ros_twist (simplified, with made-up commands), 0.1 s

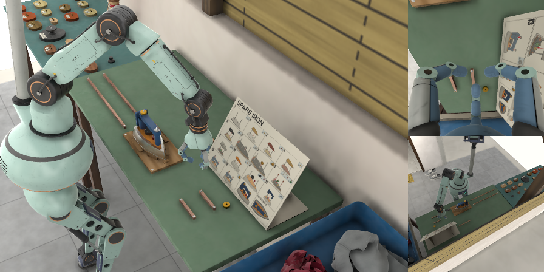R 335 -404 103, 0 1 -100, 81 -58 -1, 35, tips 0 -26 133, 22 13 133, -22 12 133. Base. Camera -293 -1497 1246, 40 67 -63, 86 -51 0

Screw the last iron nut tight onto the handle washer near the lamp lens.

twist: {linear: {x: 0.031, y: -0.178, z: -0.049}, angular: {x: -0.02, y: 0.01, z: 1.20}}
gripper: {position: 0.034}
thumb: {thumb_x: 0.000, thumb_y: 0.000, thumb_z: 0.000}
index: {index_x: 0.000, index_y: 0.000, index_z: 0.000}
middle: {middle_x: 0.000, middle_y: 0.000, middle_z: 0.000}
cmd_vel: {linear: {x: 0.000, y: 0.000}, angular: {z: 0.00}}
